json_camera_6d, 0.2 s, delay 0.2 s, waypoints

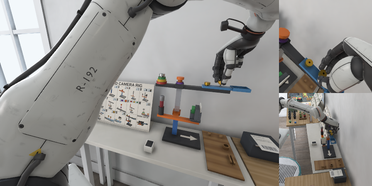R 376 -62 570, 0 94 34, 12 -34 93, 15, tips 22 46 176, 34 82 178, 9 82 178, -14 61 79, -31 60 72. Camera 481, 1 -95 -31
{"arm": {"position": [0.376, -0.062, 0.570], "rotation": [-0.993, -0.044, 0.114, 0.122, -0.340, 0.932], "gripper": 0.015, "thumb": [0.022, 0.046, 0.176], "index": [0.034, 0.082, 0.178], "middle": [0.009, 0.082, 0.178], "ring": [-0.014, 0.061, 0.079], "little": [-0.031, 0.060, 0.072]}}

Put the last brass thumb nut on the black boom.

{"arm": {"position": [0.376, -0.058, 0.571], "rotation": [-0.993, -0.042, 0.115, 0.122, -0.344, 0.931], "gripper": 0.000, "thumb": [0.021, 0.059, 0.172], "index": [0.032, 0.077, 0.175], "middle": [0.009, 0.074, 0.175], "ring": [-0.015, 0.061, 0.079], "little": [-0.030, 0.059, 0.073]}}
